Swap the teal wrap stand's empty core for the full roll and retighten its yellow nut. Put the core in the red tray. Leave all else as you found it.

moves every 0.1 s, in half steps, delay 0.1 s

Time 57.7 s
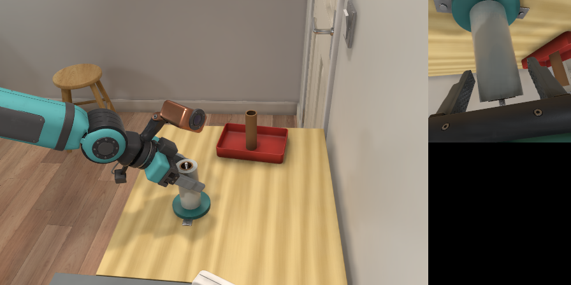C537 R480645416569568523468500595074

R433432480495492505500
R440436492490484510500
R456448507485476515500
R474460529480470518500
R485466546478466518500
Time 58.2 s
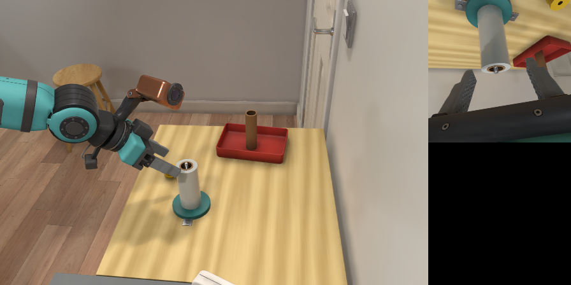C537 R468632414562574525458504590070

R489472557478466518500
R489478563480466520500
R491486567480468520500
R490492569480468520500
R490500561480468518500
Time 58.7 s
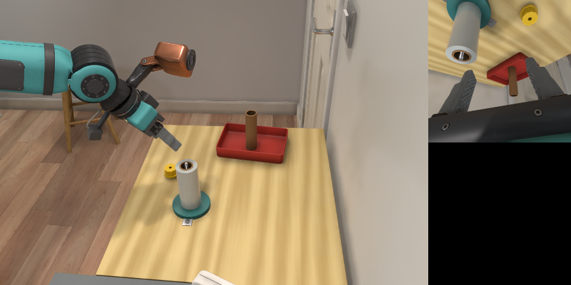C537 R466628428543587525435511575070

R490506551480468518500
R490516541480466518500
R491526535480466520500
R492534529480468520500
R491542523480468520500
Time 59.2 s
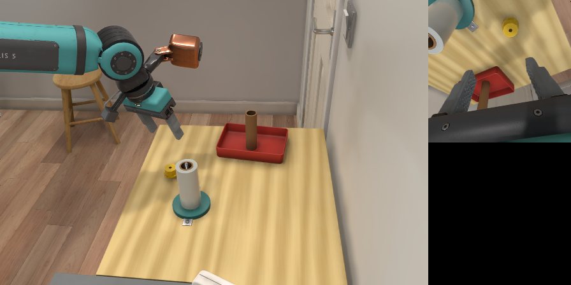C537 R464631439524595518416510554070

R490552518480468518500
R491560513480468518500
R493568507480468518500
R493570503480470518500
R494562501485476515500
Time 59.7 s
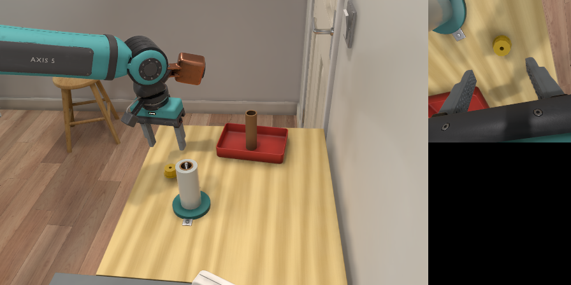C537 R462645442506600506405504529070

R496548499490484510500
R496526497
hold
hold
hold
